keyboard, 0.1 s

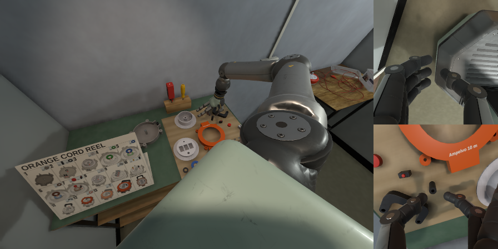R 175 670 619, -8 100 -1, -99 -8 -11, 27, tips 0 -23 145, 23 100 131, 0 21 146, -23 103 129. L -248 1102 -232, 0 100 1, 69 -1 72, 13, tips 0 17 145, 23 -15 147, 0 -15 147, -23 -15 147. Base. Head -46 52. Camera 1538, 0 79 62, 100 0 0

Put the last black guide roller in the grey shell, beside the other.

R> d1 f1 x1
